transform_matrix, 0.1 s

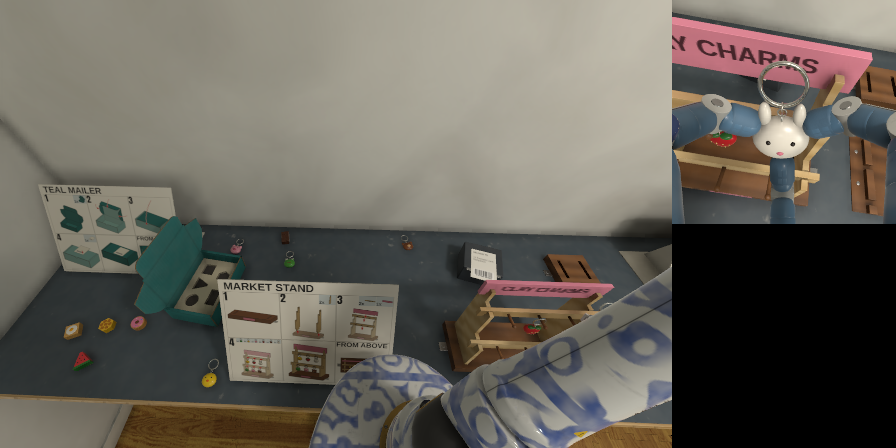R 278 -369 1045, 87 7 -49, -12 -93 -34, 31, tips 0 -25 132, 19 11 132, -21 11 132. Base. Head 2 48. Camera 19 153 1607, 67 2 -74, 4 -100 0
matrix: 0.478 -0.123 0.870 0.278 -0.360 -0.931 0.066 -0.369 0.802 -0.344 -0.489 1.045; gripper: 0.031; thumb: 0.000 -0.025 0.132; index: 0.019 0.011 0.132; middle: -0.021 0.011 0.132
base: 0.000 0.000 0.000
head: 0.035 0.839

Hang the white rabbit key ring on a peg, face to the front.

matrix: 0.415 -0.105 0.904 0.257 -0.369 -0.927 0.062 -0.371 0.832 -0.359 -0.423 1.001; gripper: 0.027; thumb: 0.000 -0.024 0.131; index: 0.018 0.009 0.131; middle: -0.019 0.010 0.131
